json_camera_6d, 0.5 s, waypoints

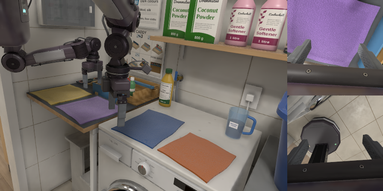R -86 56 627, -9 93 35, 35 35 -87, 110. L -273 -64 1081, -8 93 35, 49 -27 83, 96. Base. Camera 1321, 8 -93 -35
{"right": {"position": [-0.086, 0.056, 0.627], "rotation": [0.931, -0.049, 0.361, 0.354, 0.355, -0.865], "gripper": 0.110}, "left": {"position": [-0.273, -0.064, 1.081], "rotation": [-0.870, -0.238, 0.431, 0.486, -0.269, 0.832], "gripper": 0.096}, "base": [0.000, 0.000, 0.000]}

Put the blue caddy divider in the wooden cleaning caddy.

{"right": {"position": [-0.085, 0.056, 0.627], "rotation": [0.931, -0.049, 0.361, 0.354, 0.355, -0.865], "gripper": 0.110}, "left": {"position": [-0.272, -0.064, 1.081], "rotation": [-0.870, -0.239, 0.431, 0.486, -0.269, 0.832], "gripper": 0.096}, "base": [0.015, 0.095, -0.105]}
